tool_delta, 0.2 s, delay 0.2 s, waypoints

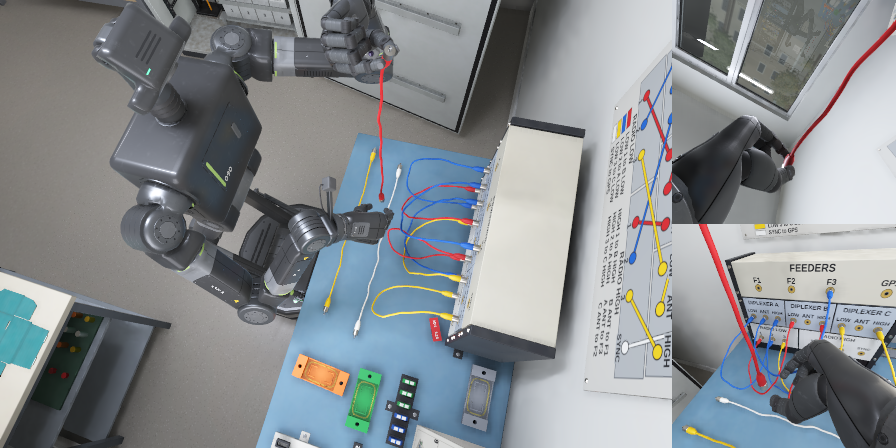R -8 921 366, 18 77 61, 96 0 -30, 15, tips 15 26 124, 15 68 125, 6 44 74, -10 40 66, -22 39 60. L 12 441 393, 62 -42 -66, 73 0 68, 2, tips 14 -35 124, 16 -60 126, 6 -45 64, -10 -43 57, -22 -42 52. Base. Camera 1150, -11 93 34, 99 12 0

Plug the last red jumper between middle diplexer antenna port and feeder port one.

R507499504500500499501t500500499i500500500m500500499r500500500l500500500 L500499501500500500498t501493498i501507498m501500500r500500500l501501500 B500500500
